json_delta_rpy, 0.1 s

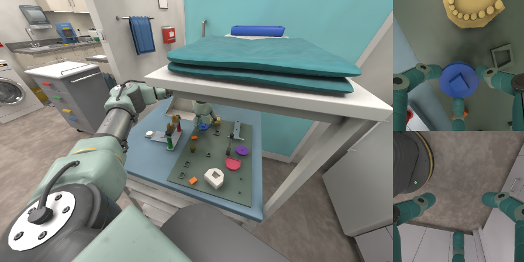R 234 -441 56, 0 0 -100, -3 -100 0, 70, tips 0 -43 147, 38 22 147, -37 21 147. L 575 331 48, 9 -3 -100, 45 -89 6, 51, tips 0 34 146, 29 -16 146, -29 -17 146. Base. Head 34 40. Camera 96 46 479, 63 43 -65, 56 -83 0

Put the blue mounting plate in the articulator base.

{"right": {"position": {"x": -0.3, "y": 0.1, "z": 0.1}}, "left": {"position": {"x": -1.9, "y": 10.8, "z": 14.0}, "rotation": {"roll": -2.7, "pitch": -3.1, "yaw": 6.9}, "grip": 0.26}}
